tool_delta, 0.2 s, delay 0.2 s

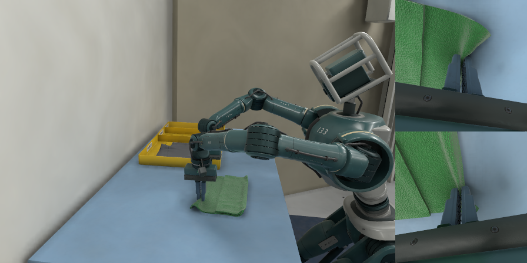R 57 526 1249, 5 100 -1, -99 5 16, 4. L 25 528 1037, 3 100 -1, -99 3 17, 5. Base. Camera 555, 1 26 96, 100 -2 0

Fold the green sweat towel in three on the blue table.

R500478474498500500499 L501482475497500500497 B500500500
